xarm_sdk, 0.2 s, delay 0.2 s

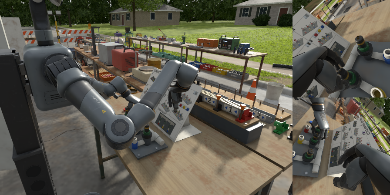R 524 -298 277, -1 0 -100, 42 91 0, 37, tips 16 20 123, 26 74 124, 6 74 125, -13 40 66. L 449 -48 137, -1 1 -100, -82 58 1, 38, tips 17 -19 123, 26 -74 124, 6 -74 124, -13 -40 67. Base. Camera -14 -903 665, 49 78 -39, 85 -53 0
right.set_servo_cartesian([524.0, -298.4, 276.8, -180.0, -0.3, 154.9])
right.set_gripper_position(331)
right.move_thumb(16.4, 19.9, 123.4)
right.move_index(26.0, 73.6, 124.3)
right.move_middle(5.6, 74.0, 124.8)
right.move_ring(-13.1, 40.3, 66.4)
left.set_servo_cartesian([449.5, -48.2, 137.0, 179.5, 0.1, -125.2])
left.set_gripper_position(337)
left.move_thumb(16.6, -19.5, 123.2)
left.move_index(26.0, -73.9, 124.5)
left.move_middle(5.6, -74.1, 124.5)
left.move_ring(-13.1, -40.4, 66.7)
base.move(0.0, 0.0, 0.0)

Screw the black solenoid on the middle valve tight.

right.set_servo_cartesian([524.2, -299.1, 276.6, -180.0, -0.3, 154.9])
right.set_gripper_position(333)
right.move_thumb(15.6, 19.8, 123.3)
right.move_index(26.0, 74.0, 125.1)
right.move_middle(5.6, 73.9, 124.8)
right.move_ring(-13.2, 40.6, 66.4)
left.set_servo_cartesian([452.5, -50.9, 137.2, 180.1, 0.2, -78.4])
left.set_gripper_position(339)
left.move_thumb(16.5, -19.5, 123.2)
left.move_index(26.2, -74.1, 124.4)
left.move_middle(5.6, -74.3, 124.5)
left.move_ring(-13.3, -40.4, 66.2)
